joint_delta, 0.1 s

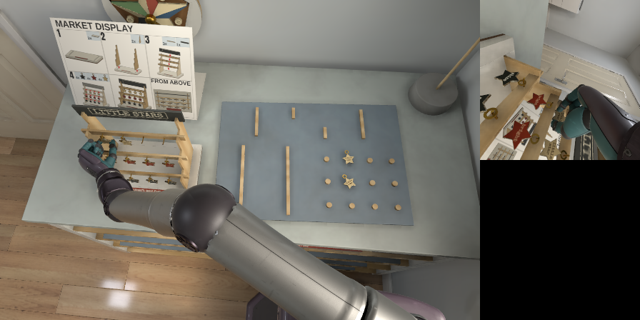R joints -61 82 11 55 38 -43 -112, 483 661 166, 94 3 -33, -2 100 3, 7, tips 16 31 125, 15 63 125, 7 44 66, -10 42 59, -22 40 54. Torso joints 896. Base. Camera 122 230 988, 38 7 -92, 9 -100 -4

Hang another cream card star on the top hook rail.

R500500500501501496502493t501507498i501494498m500500500r500500500l500500500 B500500500
